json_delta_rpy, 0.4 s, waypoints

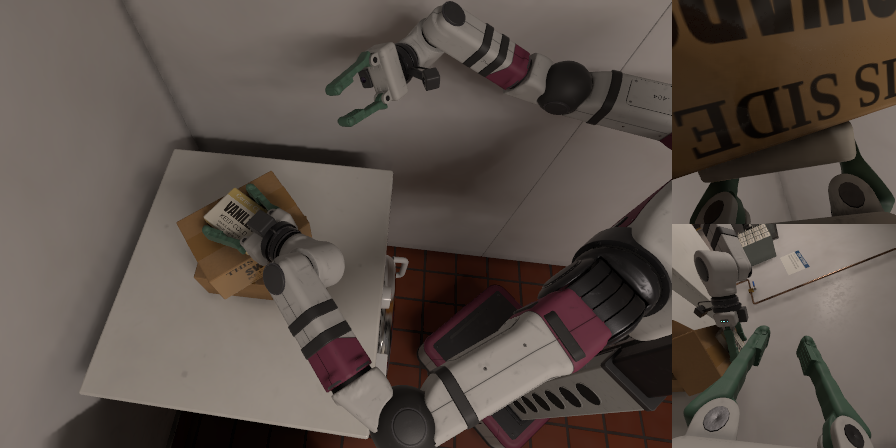R 503 289 1223, -18 98 12, 57 0 82, 36. L 539 509 1069, 93 23 -29, -24 97 -1, 91. Camera 141 561 1700, 38 -26 -89, -60 -80 -3

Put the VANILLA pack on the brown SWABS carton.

{"right": {"position": {"x": -0.4, "y": -0.3, "z": 0.2}, "rotation": {"roll": 0.2, "pitch": -0.1, "yaw": -0.2}}, "left": {"position": {"x": 0.1, "y": -0.3, "z": -2.3}, "rotation": {"roll": -0.5, "pitch": 0.2, "yaw": 0.7}, "grip": 1.00}}
